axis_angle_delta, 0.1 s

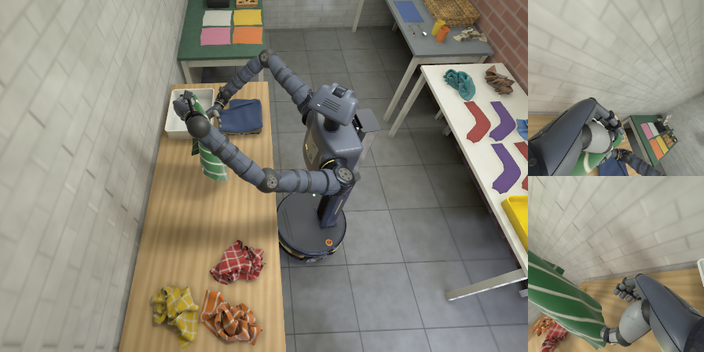R 576 -305 261, -3 94 -34, 100 3 0, 62, tips 15 8 125, 21 86 125, 4 86 125, -13 86 121, -28 88 110. L 606 -91 680, -37 -89 -26, -93 34 17, 0, tips 10 -53 118, 22 -48 124, 3 -57 126, -13 -48 122, -28 -50 109. Base. Camera 481 768 1423, -9 -52 -85, -98 18 -1

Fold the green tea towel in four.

right gripper: 6.2; thumb: 0.0 0.0 0.0; index: 0.0 -0.1 0.0; middle: 0.0 0.0 0.0; ring: 0.0 0.0 0.0; little: 0.0 -0.1 0.0
left position: 0.0 0.0 0.0; thumb: 0.9 -1.8 -1.0; index: -0.3 1.3 -0.7; middle: 0.2 1.1 -0.5; ring: 0.0 0.0 0.0; little: 0.0 0.0 0.0
base: 0.0 0.0 0.0
